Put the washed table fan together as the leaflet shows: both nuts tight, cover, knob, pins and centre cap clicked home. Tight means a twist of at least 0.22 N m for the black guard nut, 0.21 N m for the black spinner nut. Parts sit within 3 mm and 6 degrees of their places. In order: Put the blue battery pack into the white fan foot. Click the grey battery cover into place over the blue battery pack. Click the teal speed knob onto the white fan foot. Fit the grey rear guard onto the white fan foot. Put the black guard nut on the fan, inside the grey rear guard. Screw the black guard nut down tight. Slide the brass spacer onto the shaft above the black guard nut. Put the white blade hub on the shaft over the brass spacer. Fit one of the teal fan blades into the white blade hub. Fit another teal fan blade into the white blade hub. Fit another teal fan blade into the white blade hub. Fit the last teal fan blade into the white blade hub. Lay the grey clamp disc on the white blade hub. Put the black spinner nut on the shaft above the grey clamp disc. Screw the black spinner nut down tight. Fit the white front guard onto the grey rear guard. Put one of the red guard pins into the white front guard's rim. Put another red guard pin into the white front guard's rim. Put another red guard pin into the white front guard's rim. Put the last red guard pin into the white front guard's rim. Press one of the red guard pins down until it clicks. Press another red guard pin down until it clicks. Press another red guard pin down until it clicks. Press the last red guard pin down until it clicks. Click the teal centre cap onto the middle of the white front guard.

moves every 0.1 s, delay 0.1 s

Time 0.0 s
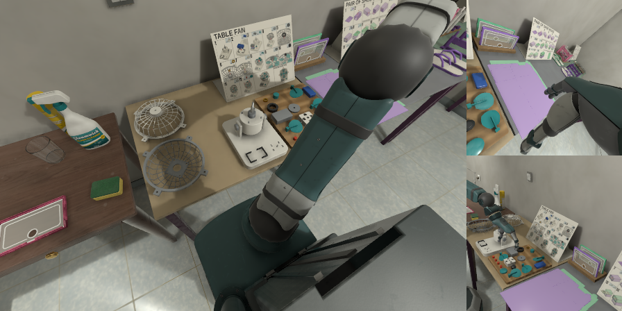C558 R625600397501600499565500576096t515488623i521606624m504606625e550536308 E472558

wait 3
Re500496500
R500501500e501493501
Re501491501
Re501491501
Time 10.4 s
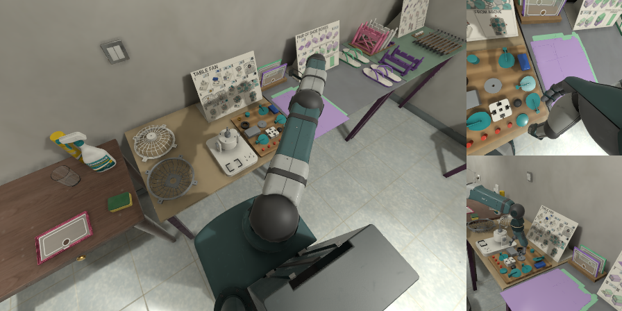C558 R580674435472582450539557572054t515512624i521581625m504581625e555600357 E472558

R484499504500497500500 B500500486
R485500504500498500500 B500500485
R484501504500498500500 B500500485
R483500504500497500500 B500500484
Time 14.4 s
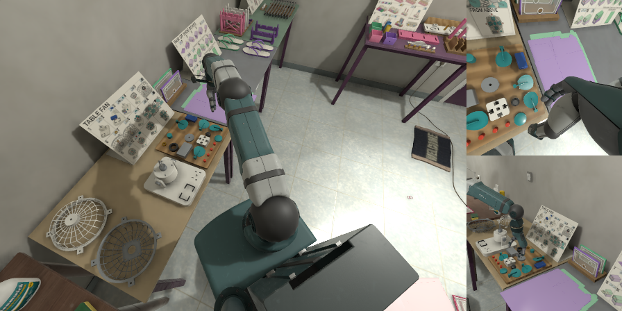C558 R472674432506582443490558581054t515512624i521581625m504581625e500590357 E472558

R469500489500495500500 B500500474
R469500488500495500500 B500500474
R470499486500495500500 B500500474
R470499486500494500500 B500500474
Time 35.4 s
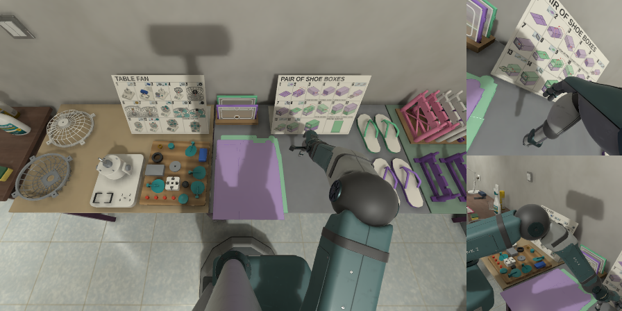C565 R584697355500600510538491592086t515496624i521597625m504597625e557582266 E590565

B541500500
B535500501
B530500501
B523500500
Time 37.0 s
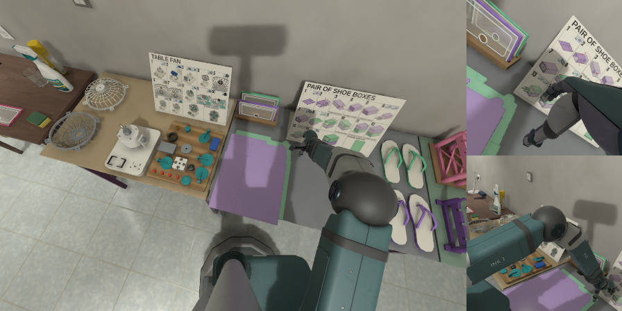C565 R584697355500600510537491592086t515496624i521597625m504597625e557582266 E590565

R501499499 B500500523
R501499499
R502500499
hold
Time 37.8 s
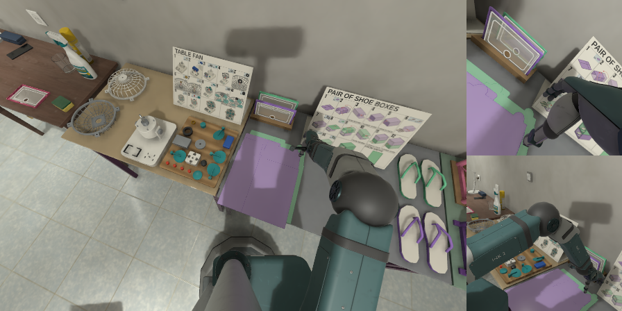C565 R585698355500600510538491592086t515496624i521597625m504597625e558582266 E590565

R474502508502500503500
R461503511502500505500
R449503513502500507500
R442504513502500508500
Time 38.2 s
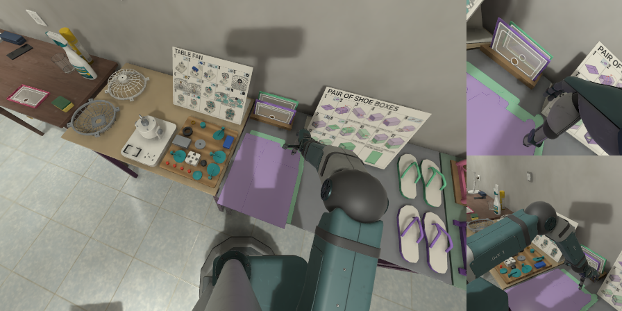C565 R574698358495599512538491592086t515496624i521597625m504597625e553583268 E590565

R438504512502500508500
R437505510502499509500
R436504507502500509500
R436504505502500509500
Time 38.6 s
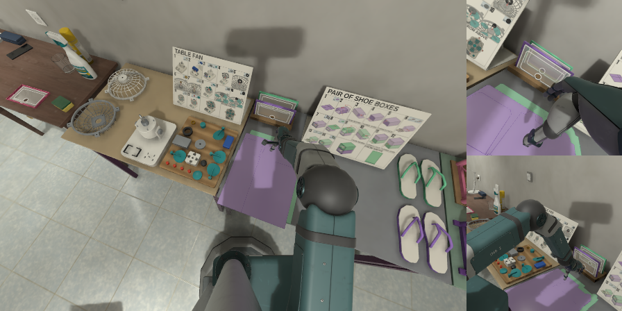C565 R549700363483597514538493592086t515496624i521597625m504597625e542585271 E590565

R436504502502499509500
R437504500501499509500
R443504498500500508500
R452504497500500507500
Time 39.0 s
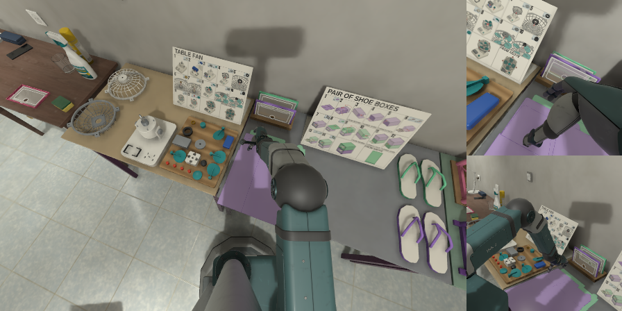C565 R522702365470594516539496592086t515496624i521597625m504597625e530587272 E590565

R465502497500500505500
R478501498500499503500
R489500499
hold
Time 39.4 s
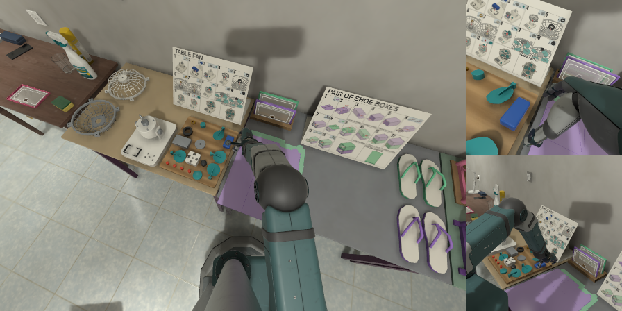C565 R507703364463592516538499592086t515496624i521597625m504597625e523588272 E590565

hold
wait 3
R500499499
hold
hold
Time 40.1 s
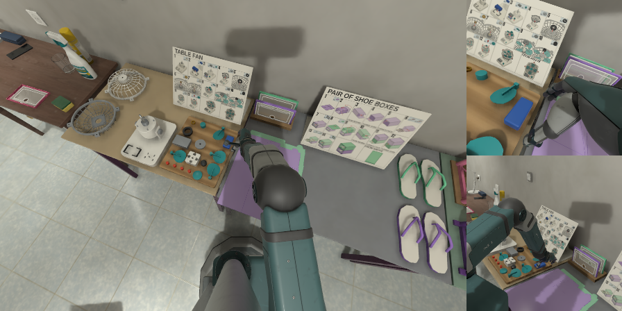C565 R505703364463592516538500593086t515496624i521597625m504597625e522588272 E590565

hold
R500500500
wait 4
R502504497
R505509495500500499500
R506517494499499499500
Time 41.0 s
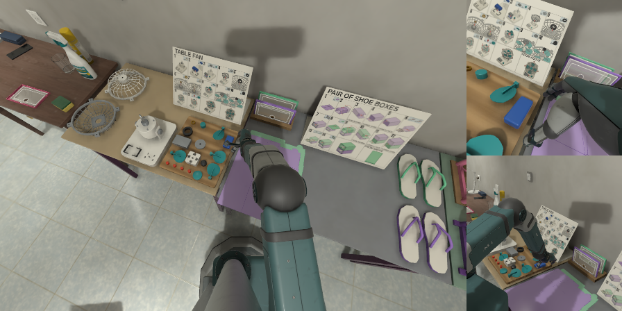C565 R506704363463592516538499593086t515496624i521597625m504597625e522588272 E590565

R505522495499499499500
R503521497
R501515499500500500500
R501508499
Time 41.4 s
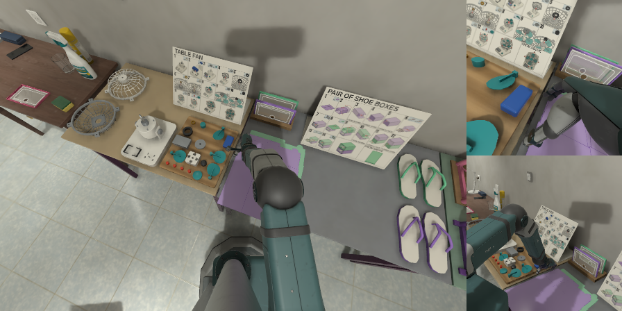C565 R507712361464592515537500593086t515496624i521597625m504597625e523593274 E590565

hold
hold
R500499500
R500498500
R500493500
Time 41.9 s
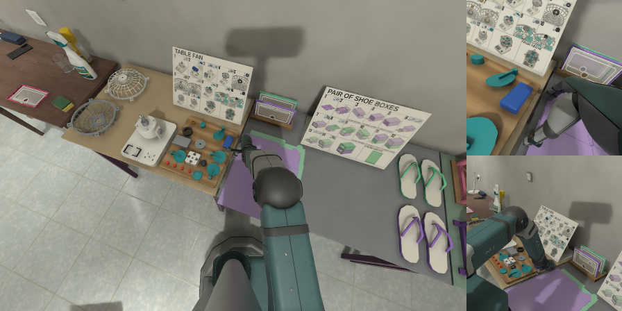C565 R508714361464592515537500593086t515496624i521597625m504597625e523595274 E590565

R499486500
R496479502
R490476505501500501500
R480484511501500503500
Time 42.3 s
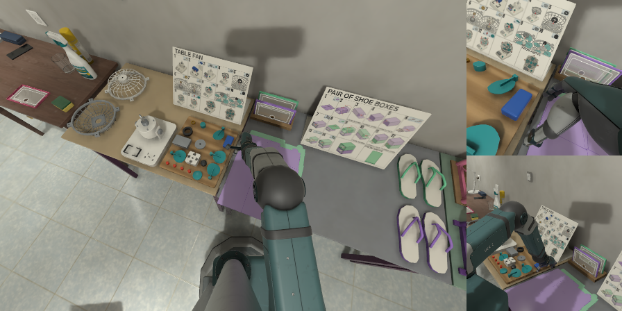C565 R506707362464592515537500593086t515496624i521597625m504597625e523591273 E590565

R473494514501500504500
R476500512501500504500
R482499509
R491500504501500502500
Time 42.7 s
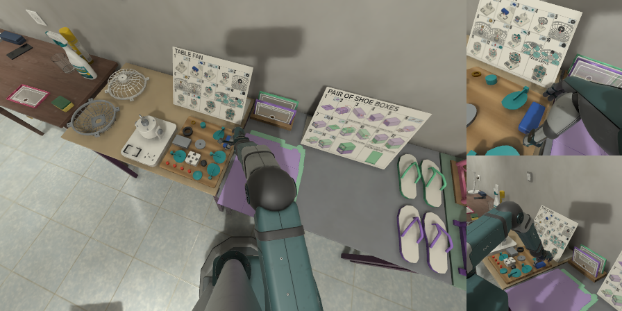C565 R497704367459590516537500593086t515496624i521597625m504597625e519592273 E590565

hold
hold
hold
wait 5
R499506500t500502500i500499500m500499500
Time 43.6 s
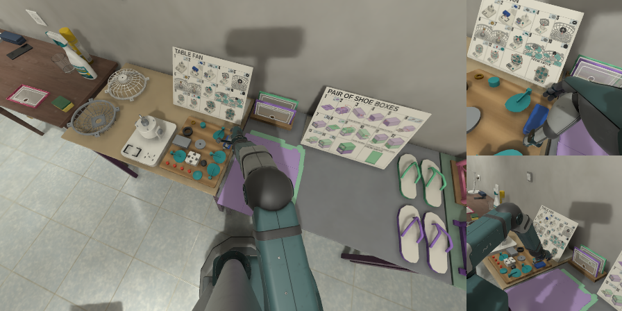C565 R495704368458589517538500593086t515496624i521597625m504597625e518593273 E590565

R499513500t500508501i500495501m500497500
R499516499t500503500i500498500m500498500
R499514499500499499500t500509501i500494501m500496500
R500509499t500501500i500501500m500499500
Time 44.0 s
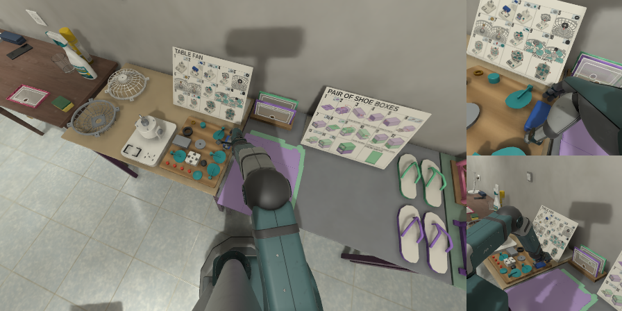C565 R495708368458589517537500593079t515501625i521594626m504595625e518597274 E590565

R500503500500500500500t500497499i500501499
R500501500t500495499i500502499m500501500
hold
Rt500505500i500495500m500495500
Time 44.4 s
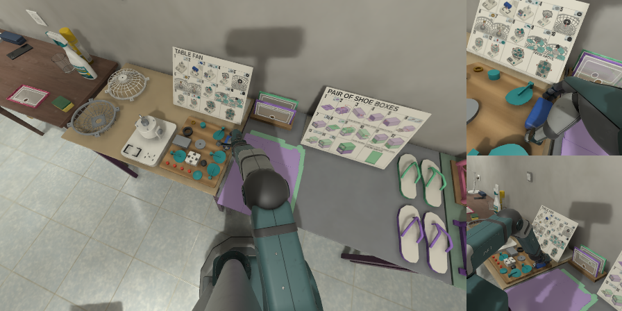C565 R495711368459590517537500593079t515500624i521594625m504594625e518599274 E590565

hold
Ri500495500m499495500
Rt500505500i500495500m499495500
Rt500505500i500495500m499495500
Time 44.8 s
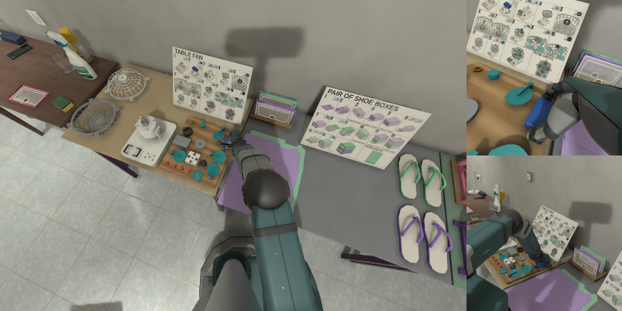C565 R495711368459590517537500593069t515505624i521588625m504590625e518599274 E590565

Rt500499500i500499500m500495501
Rt500499500m500495501
Rt500501500i500499500m500500501
R498501499t501513500i500493500m500498500
Rt501523498i500486499m500494499
Rt502529497i499482499m500491499
R498500500i499481499m499490499
R498499500t502528496i499480498m499489498
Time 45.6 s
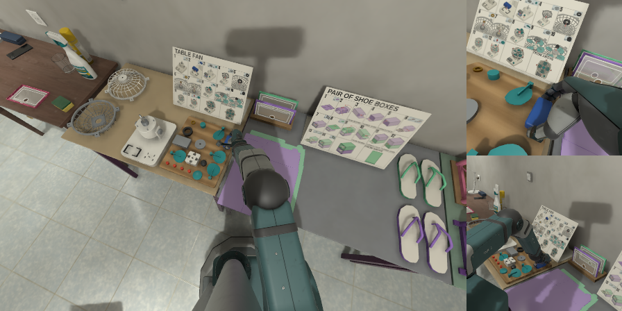C565 R495711368459590517537500593065t515508624i521587625m505588625e518599274 E590565

R498497500
R499494499m500489499
R500491500
R501489500
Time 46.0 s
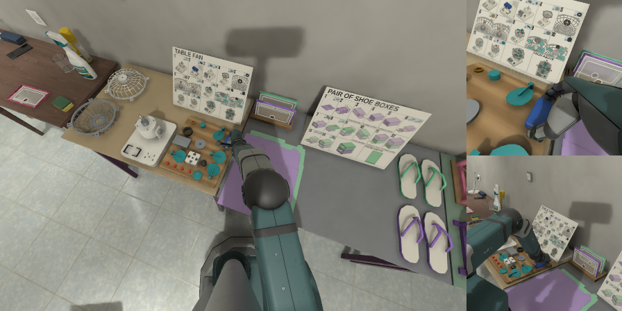C565 R494710368459590516537500593064t515507624i521586625m504587625e518598274 E590565

R500486500
R500482500
R500483500
R500488499
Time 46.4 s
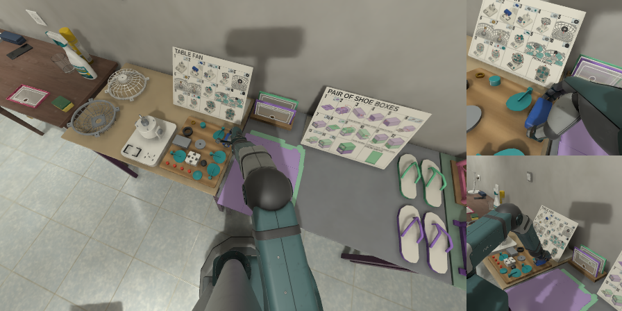C565 R495704368459590516537500593064t515507624i521586625m504587625e518593273 E590565

hold
hold
R500499500
hold
R501499500
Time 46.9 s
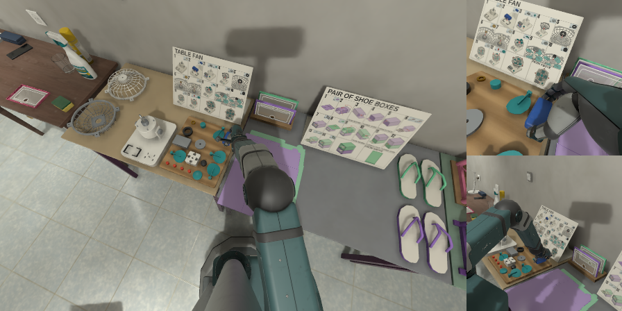C565 R495701368459590516537500593064t515507624i521586625m504587625e518590272 E590565

R506499499500501500500
R514499498500502500500
R527499497500504500500
R541500495500506500500
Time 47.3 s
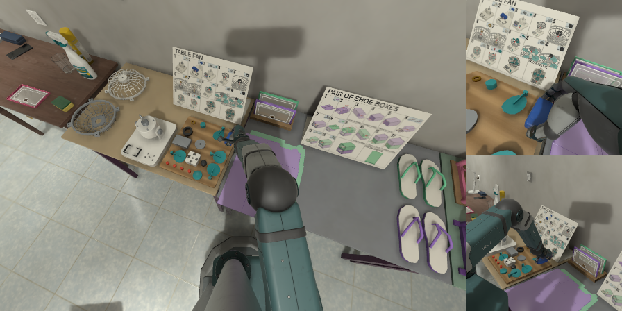C565 R499701367459590517539500592064t515507624i521586625m504587625e519589272 E590565

R552500491500508500500
R559499488500510500500
R561499485500510500500
R561500483500510500500t500528496
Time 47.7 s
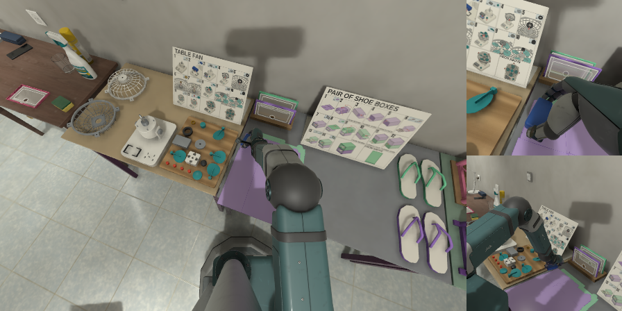C565 R521701363462590522550500586064t515507624i521586625m504587625e528585272 E590565

R561499481500510500500
R561500478500511500500
R560499475500511500500
R559500472500511500500
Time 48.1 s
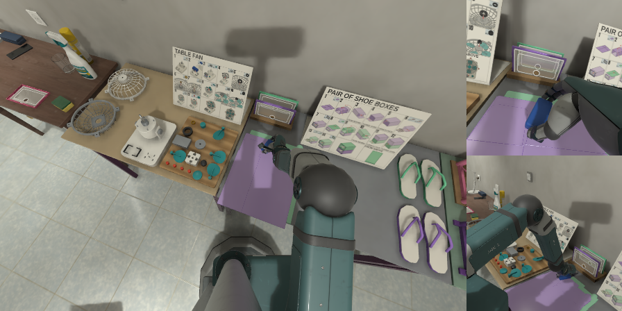C565 R546701355465589529563500578064t514507624i521586625m504587625e541581270 E590565

R558499470500511499500
R556500468500511499500
R555500465500511500500
R553499463500511500500t503528496
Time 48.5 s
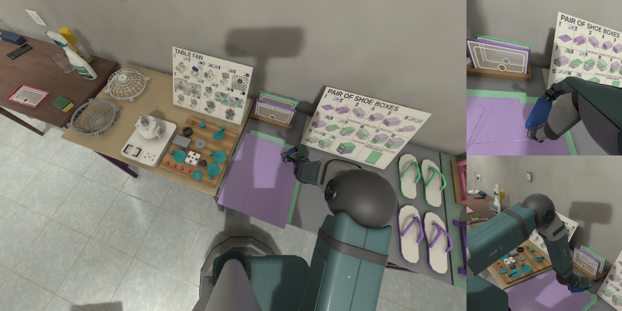C565 R570701342471589534575499566064t514507624i521586625m504587625e553577266 E590565

R551499461500511500500
R550500458500511500500
R548500456500512500500
R545500454500512500500
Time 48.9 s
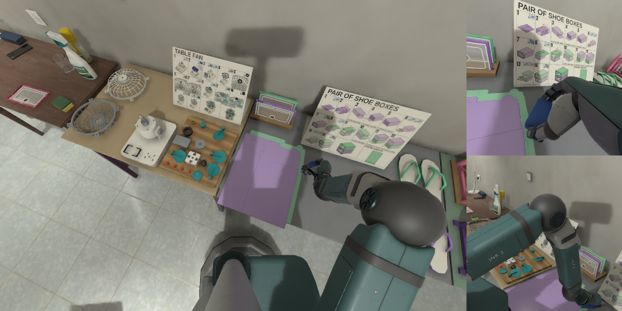C565 R592700326477589539585499553064t515507624i521586625m504587625e565574260 E590565

R543500451500512500500
R540500450499512500500
R534500454499511500500
R528500460500509499500
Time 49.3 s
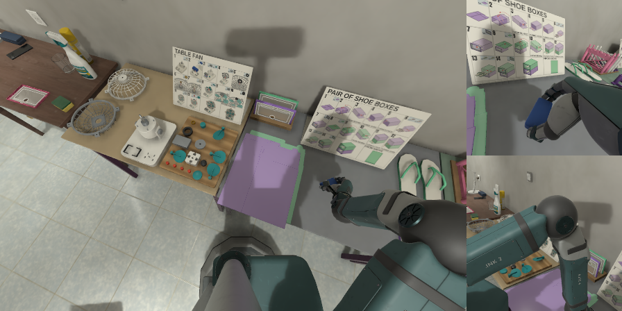C565 R607700308483589542592499539064t515507624i521586625m504587625e575571251 E590565

R519500470500506499500
R512499481500504500500
R506499491
hold
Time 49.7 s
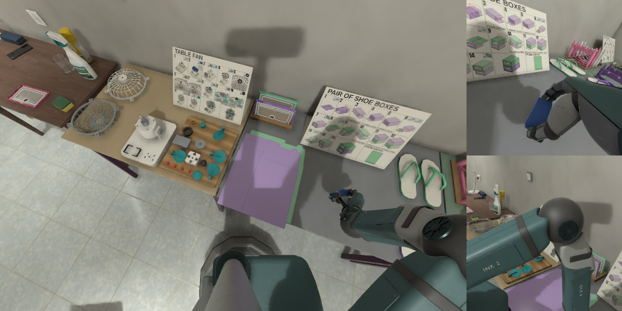C565 R616700295488589544596499529064t515507624i521586625m504587625e581570246 E590565

R501500499
R501500499500500500500
hold
hold
B500500496
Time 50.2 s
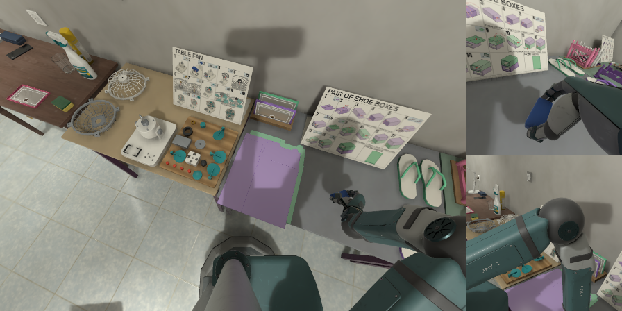C565 R616700295488589544596499528064t515507624i521586625m504587625e582570245 E590565

B500500484
B500500467
B500500451
R501499499 B500500439
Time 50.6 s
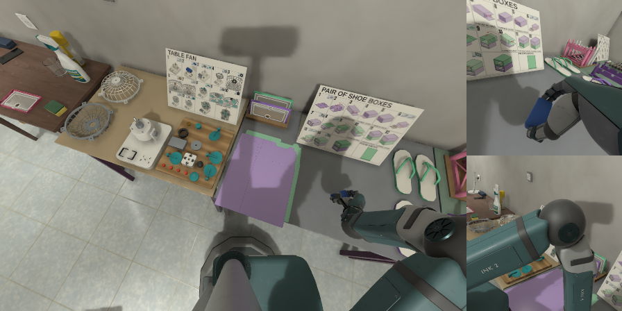C565 R617700295488589544596499528064t515507624i521586625m504587625e582570245 E590565

B500500433
B500500433
R500500499500500500500 B500500438
B500500449
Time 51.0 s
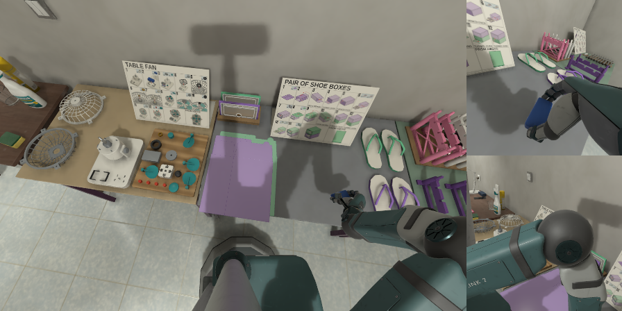C565 R617700295488589544596499528064t515507624i521586625m504587625e582570245 E590565

R500500500 B500500463
R499499501 B500500480
B499500494
R499499500 B496500501
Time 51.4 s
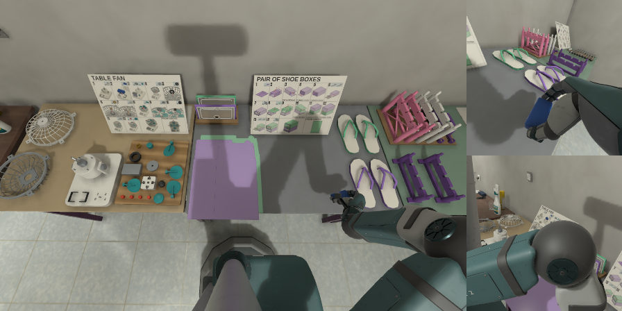C565 R616700295488589544596499528064t515507624i521586625m504587625e582570245 E590565

R499500500 B492500502
B488500501
B485500501
B481500500
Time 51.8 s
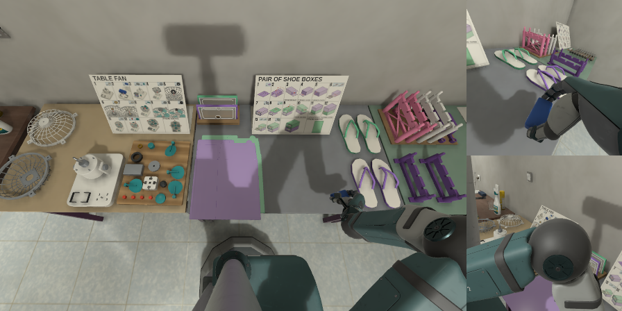C565 R616700295488589544596499528064t515507624i521586625m504587625e581570245 E590565

B476500500
B472500500
B469500500
B466500500
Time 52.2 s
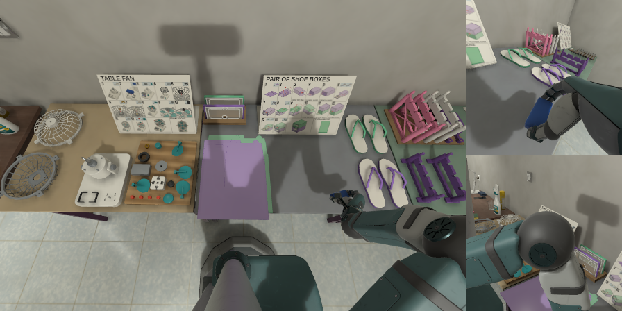C565 R616700295488589544596499528064t515507624i521586625m504587625e582570245 E590565

B462500500
B459500500
B455500500
B452500500
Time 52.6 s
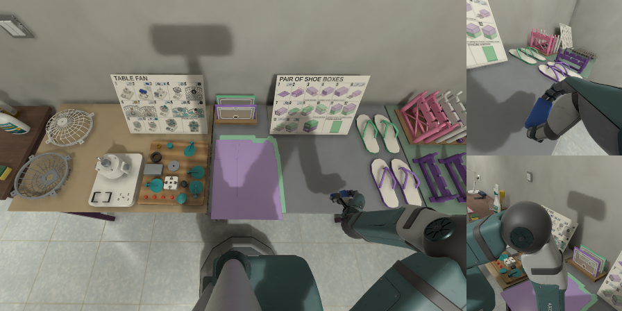C565 R616700295488589544596499528064t515507624i521586625m504587625e582570245 E590565

B449500500
B447500500
B443500500
B441500500
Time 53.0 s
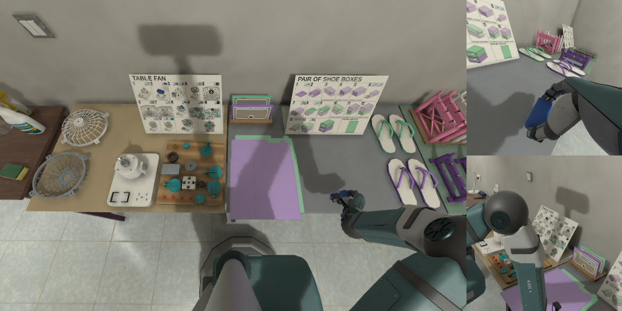C565 R616700295488589544596499528064t515507624i521586625m504587625e581570245 E590565

B438500500
B436500500
B433500500
B431500500
